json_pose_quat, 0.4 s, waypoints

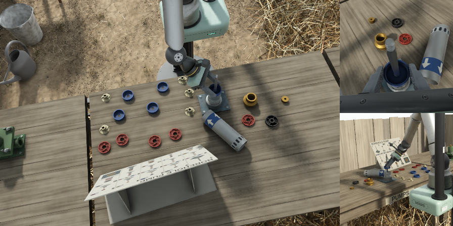R 518 34 120, 35 61 -71, 87 -50 0, 50. Base. Camera 1102 -170 1124, -45 1 -89, 17 98 -8
{"arm": {"position": [0.518, 0.034, 0.120], "rotation": [0.191, -0.800, -0.462, -0.331], "gripper": 0.050}, "base": [0.000, 0.000, 0.000]}

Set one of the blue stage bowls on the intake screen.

{"arm": {"position": [0.519, 0.034, 0.090], "rotation": [0.190, -0.800, -0.462, -0.331], "gripper": 0.034}}
